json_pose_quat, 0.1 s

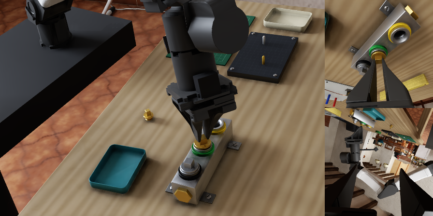R 203 -134 167, 53 81 -25, -85 48 -24, 75. L 516 151 71, 27 -19 -94, 59 81 0, 11. Camera 871 -354 606, -51 61 -61, 82 56 -12
{"right": {"position": [0.203, -0.134, 0.167], "rotation": [0.571, -0.460, 0.642, 0.223], "gripper": 0.075}, "left": {"position": [0.516, 0.151, 0.071], "rotation": [0.161, 0.305, 0.937, -0.050], "gripper": 0.011}}

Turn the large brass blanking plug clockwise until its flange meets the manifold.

{"left": {"position": [0.516, 0.151, 0.070], "rotation": [0.149, 0.444, 0.880, -0.075], "gripper": 0.001}}
